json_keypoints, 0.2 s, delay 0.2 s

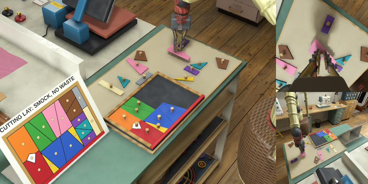R 690 -96 81, 1 1 -100, -78 -62 -1, 12. Base. Camera -300 1231 1354, 50 -52 -69, -73 -69 -1
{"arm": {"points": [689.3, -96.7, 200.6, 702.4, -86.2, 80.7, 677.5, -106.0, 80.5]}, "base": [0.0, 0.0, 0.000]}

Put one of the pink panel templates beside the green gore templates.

{"arm": {"points": [666.1, -9.1, 225.2, 674.0, -2.4, 105.2, 658.2, -15.0, 105.1]}, "base": [0.1, 0.2, 0.000]}
